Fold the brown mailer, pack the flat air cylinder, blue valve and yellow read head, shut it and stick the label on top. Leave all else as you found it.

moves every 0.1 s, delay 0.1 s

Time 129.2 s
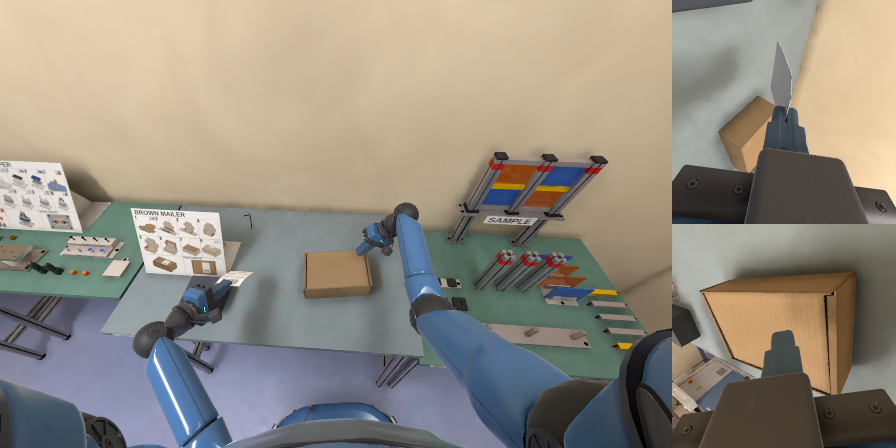C549 R521693379443582496582557506000e555641301 L422679342531546583503412548000e454659232

L547501517
L547501515501499500500
L548502513501498500500
L548502511
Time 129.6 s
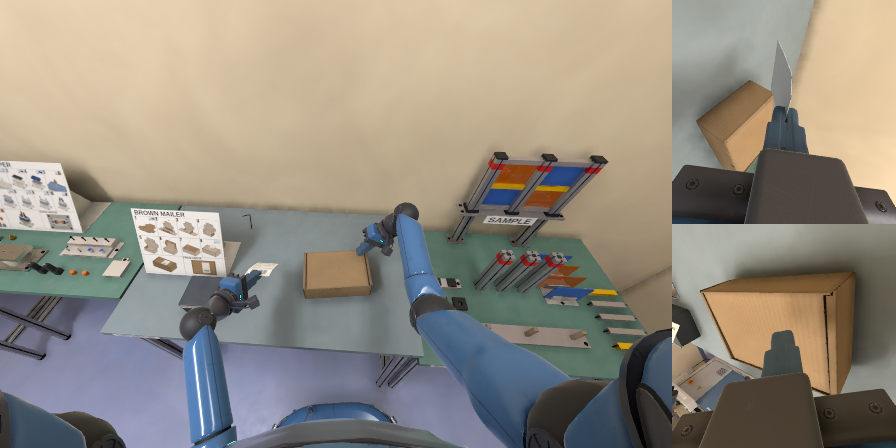C549 R521693379443582496582557506000e555641301 L442679350530546583502412548000e452659226

L549501510501498500500
L549501510
L549501510500498500500
L549500511500497500500
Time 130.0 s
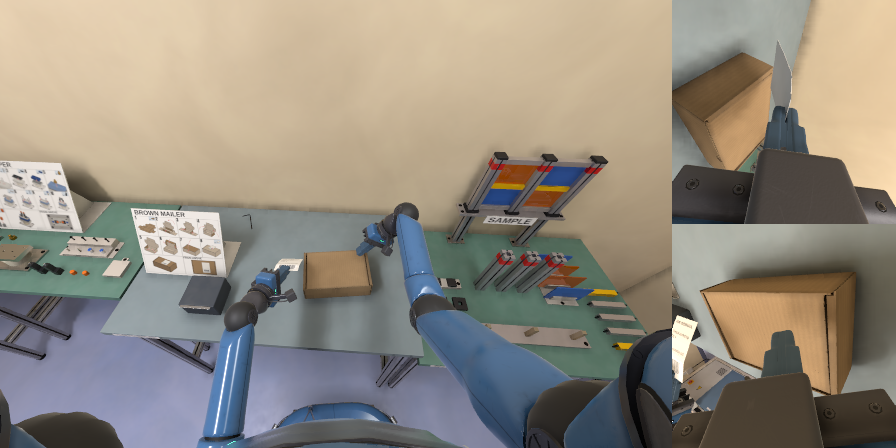C549 R521693379443582496582557506000e555641301 L464680355527546585501412547000e447659226

L549500511501497499500
L549500510501498499500
L549501510500498500500
L549501510499497500500
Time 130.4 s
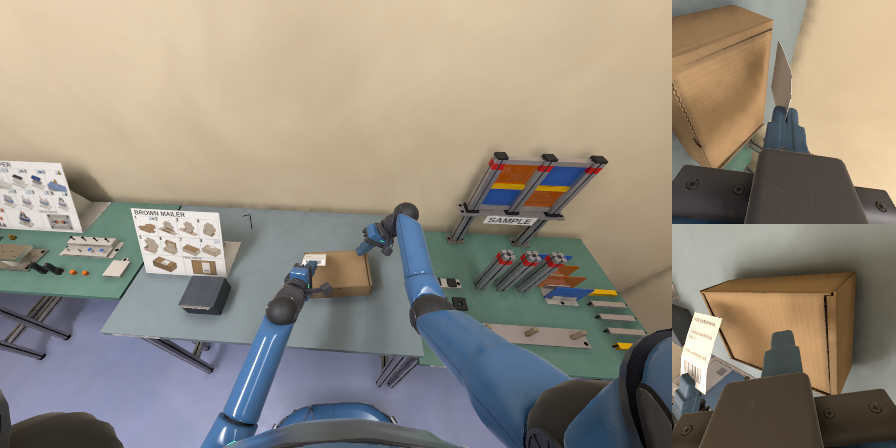C549 R521693379443582496582557506000e555641301 L486680360523545586499412547000e445660234

L545502509500497499500
L527501505500498499500
L508500501
L500499499
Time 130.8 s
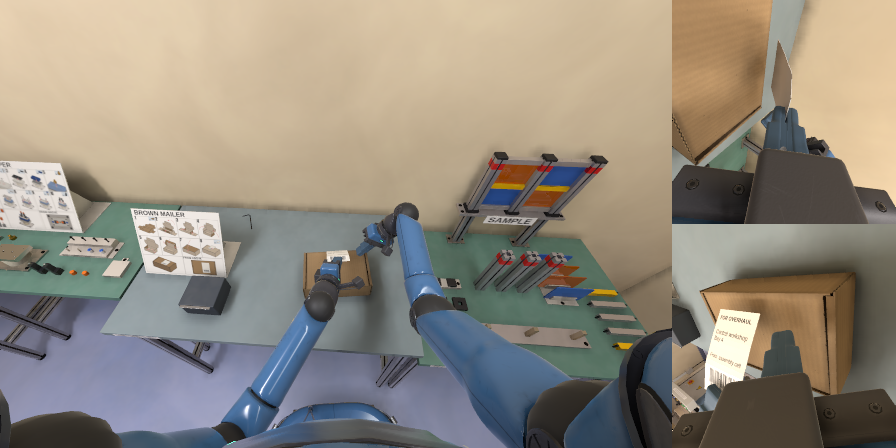C549 R521693379443582496582557506000e554641301 L503681364519545587496412547000e450660244

hold
L499501499
L500510497
R499500500 L501520494
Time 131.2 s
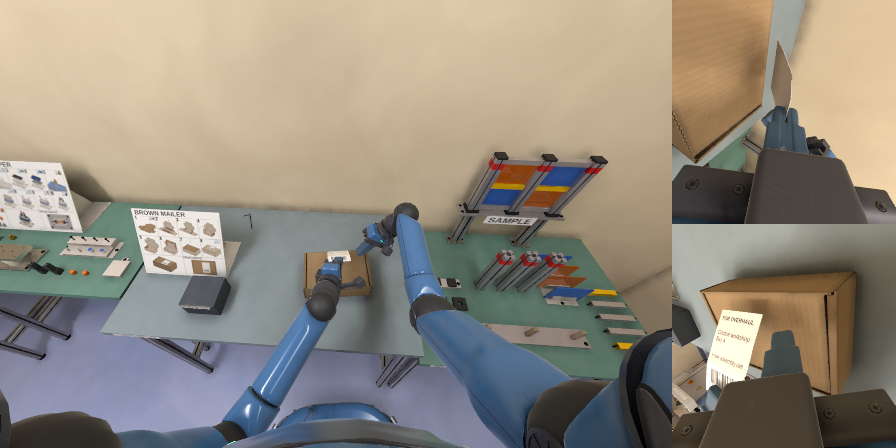C549 R521693379443582496582557506000e555641302 L504681364520545587496412547000e450660245

R487501499 L501528491
R473502499 L501531490
R467503498 L500531490
R468504498 L499527492
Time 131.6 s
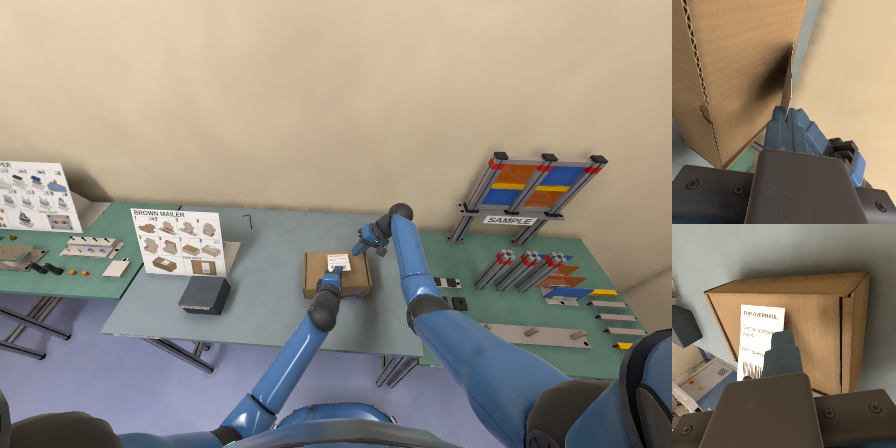C549 R515694379443582496582557506000e552642301 L504693360520545587496412547000e448660242

R478509498 L500516496
R488514500
R492516500
R493515499
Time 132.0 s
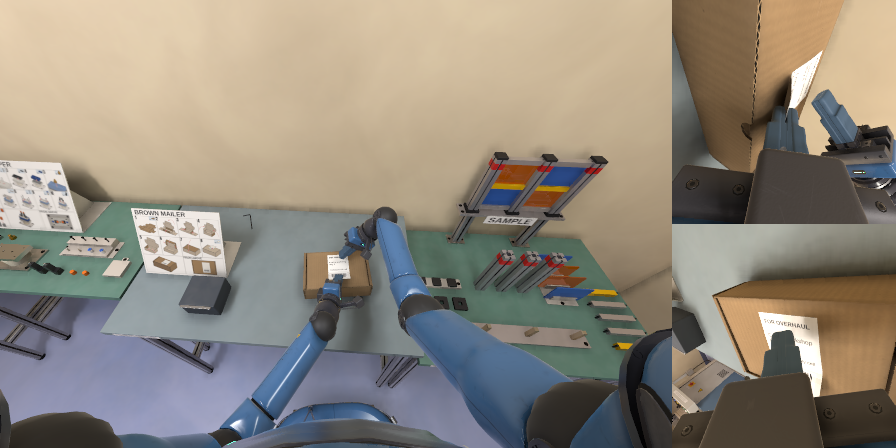C549 R505698378443582496582557506000e548641302 L504700358520545587496412547000e449660242

R496509499 L500500499500501500500
R499502498
R501494492
R503489485
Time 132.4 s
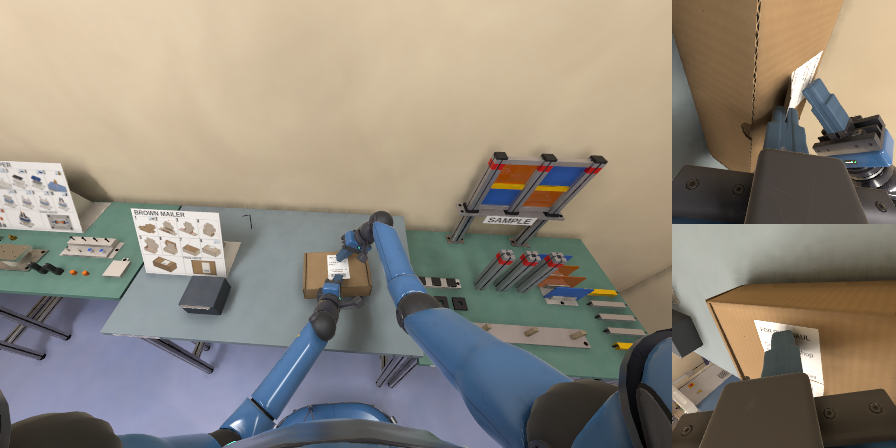C549 R503701378443582496582557506000e547641302 L504700358520545587497412547000e448660242

R503494482
R501504481
R499509487
R498509496 L500499500500500500512
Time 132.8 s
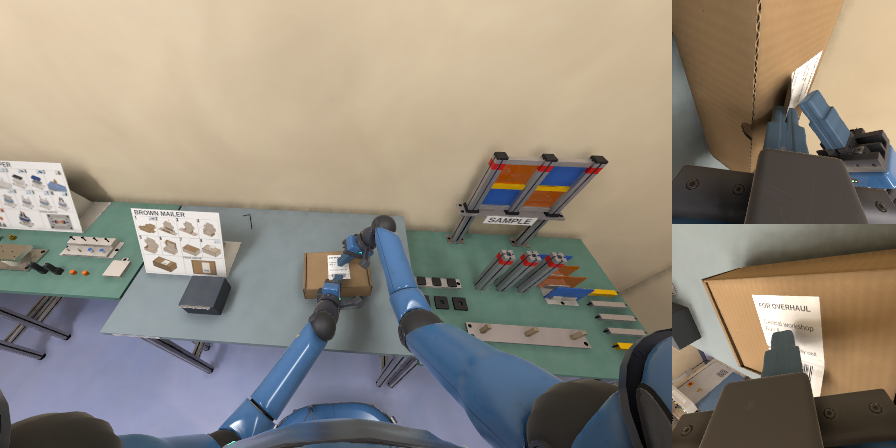C549 R504700371443582496582557506000e548646294 L504700358520545587497412547000e448660242

L500499501
R499503500
L500498501
hold
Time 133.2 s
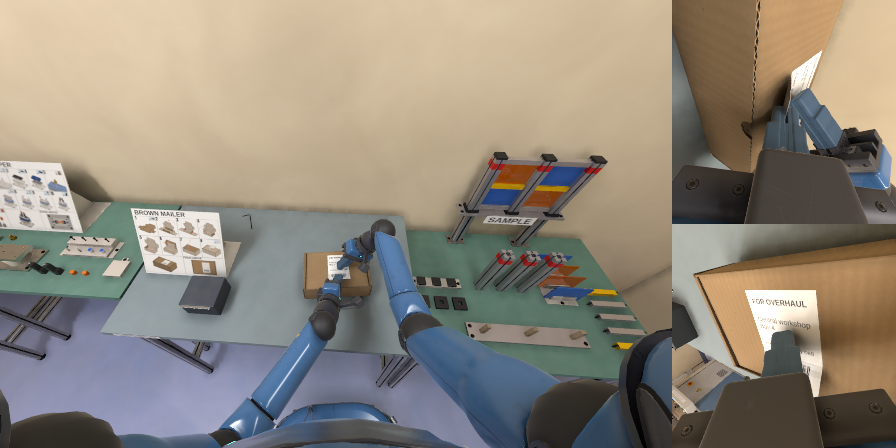C549 R503702370443582496582557506000e548647293 L504700358520545587497412547008e448660242

L500500499
L500499498
L500496492
L501494485
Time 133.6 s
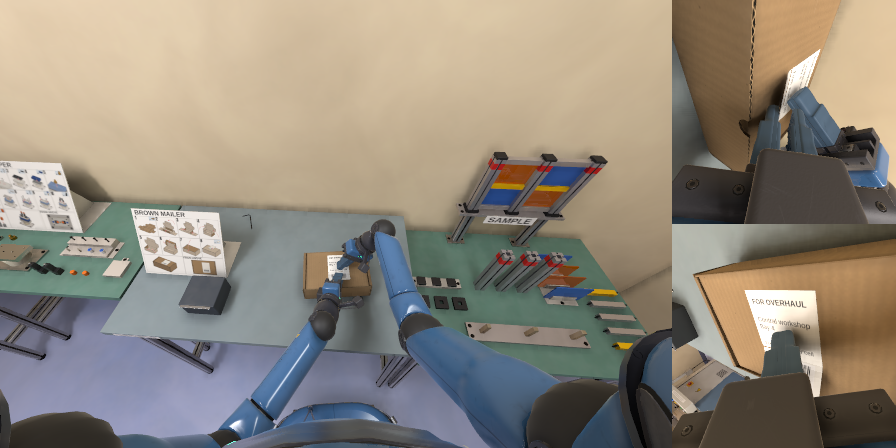C549 R503702370443582496582557506000e548647293 L504699358520545587497412547012e448660242

L501494481
L500491482500500500540
L494481489500500500540
R500501498 L488471497500500500540
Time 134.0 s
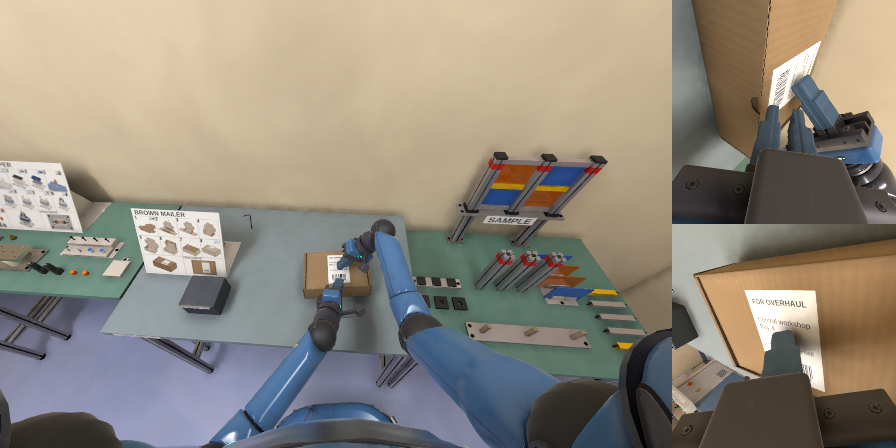C549 R503702370443582496582557506000e548647293 L504696350520545587497412547012e444660236

R502494491 L486467500500500500540
R504489482 L485467500500500500538
R503494477 L485466499
R501504475 L486468498
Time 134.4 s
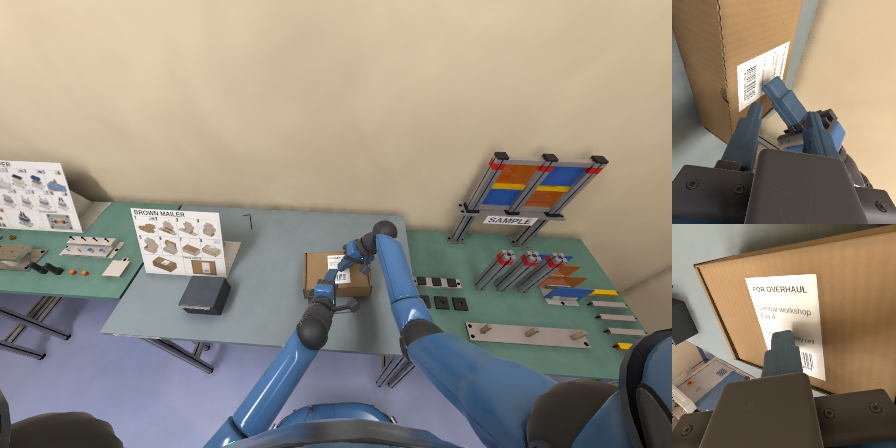C549 R504699365443582496582557506000e549649288 L498682349520546587497412547051e442660231

R499509484 L492481499
R498509496 L498494500
R498506501
hold
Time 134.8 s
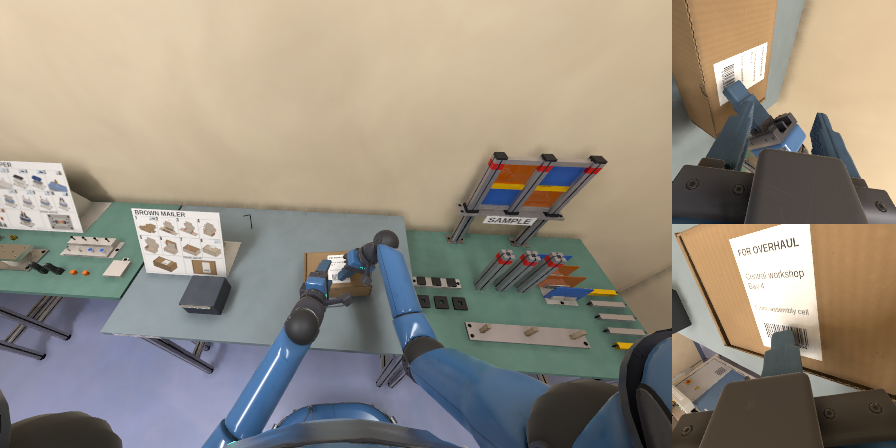C549 R504702359443582496582557506000e549653283 L495674349520545587497412547060e441659231

hold
hold
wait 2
L500501502
hold
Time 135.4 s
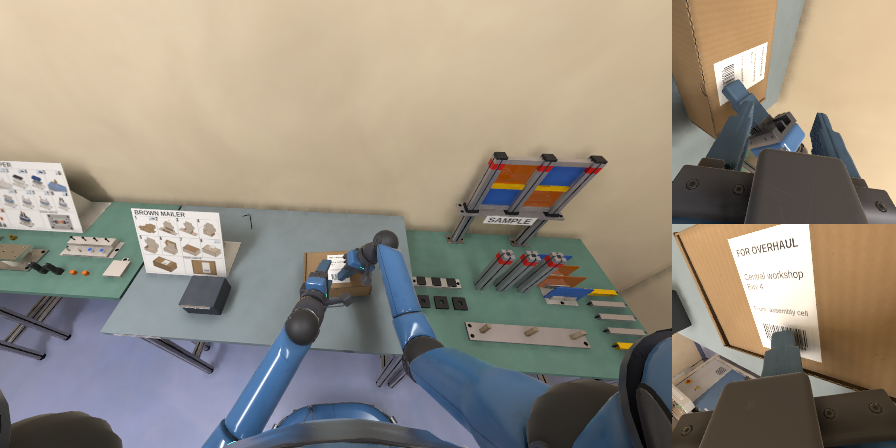C549 R504702359443582496582557506000e549653283 L495674349520545587497412547060e441659231

hold
hold
R504487502500501500540
R509471504500501500540
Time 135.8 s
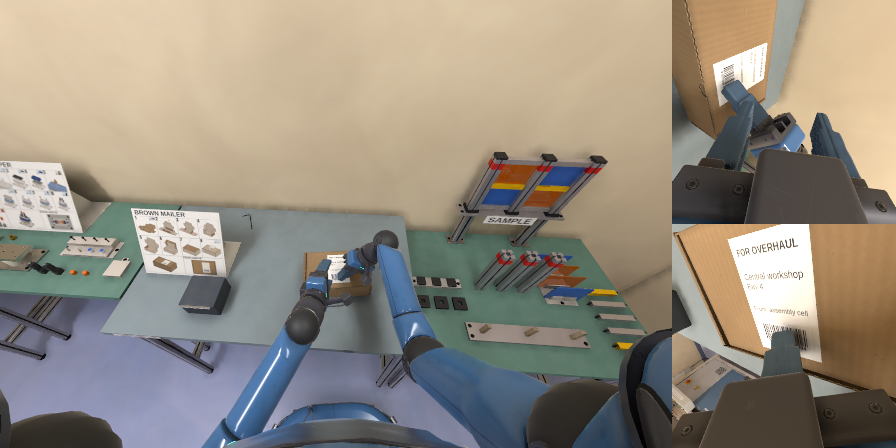C549 R504702359443582496582557506000e549653282 L495674349520545587497412547060e441659231

R513465508500500500540
R515467512500500500540
R516468513500499500540
R515470513500499500540
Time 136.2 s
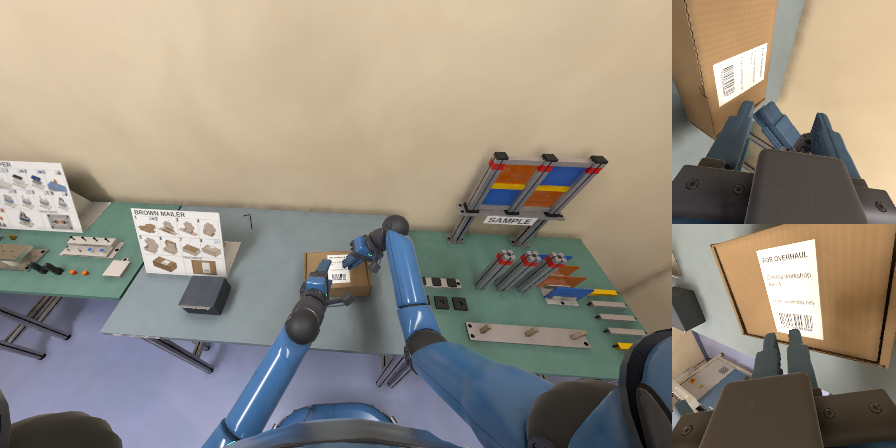C549 R510687363443582497582557506019e551651285 L495674349520545587497412547060e441659231

R509481508500500500534
hold
hold
hold
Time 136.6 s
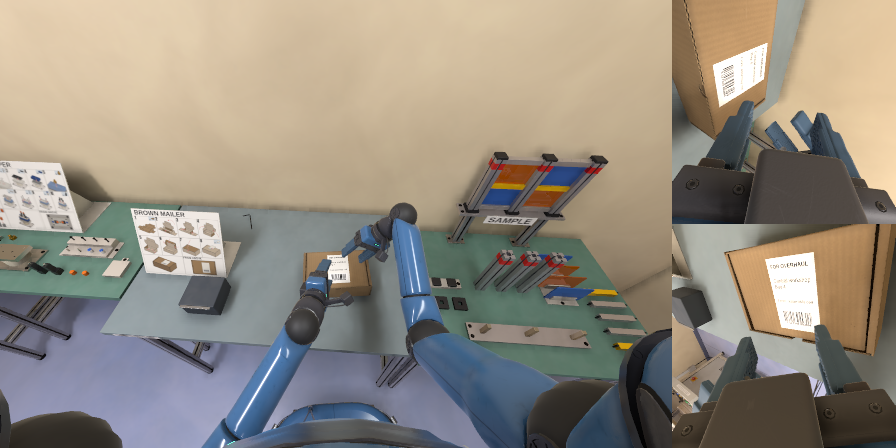C549 R514680366443582496582557506060e552649290 L495674349520545587497412547060e441659230

hold
hold
hold
hold
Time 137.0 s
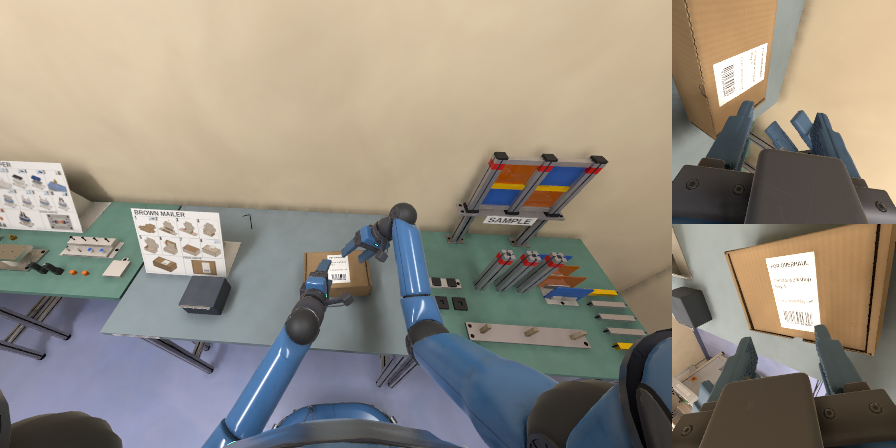C549 R514680366443582496582557506060e552649290 L495674349520545587497412547060e441659231

hold
hold
hold
hold
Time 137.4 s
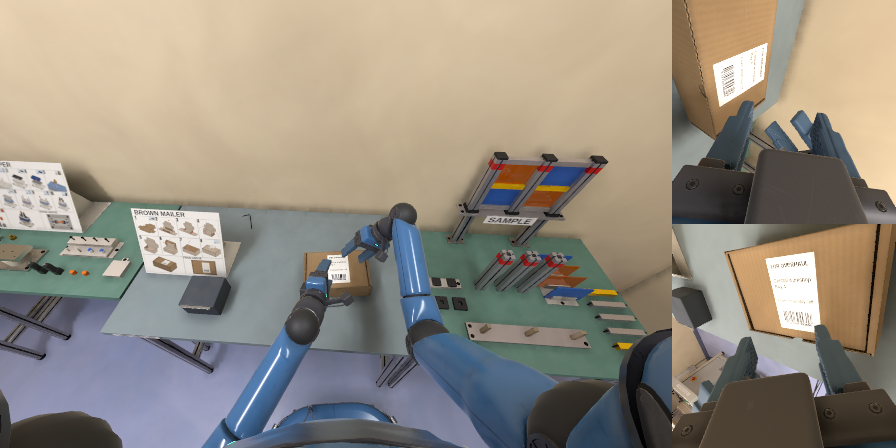C549 R514680366443582496582557506060e552649290 L495674349520545587497412547060e441659231

done
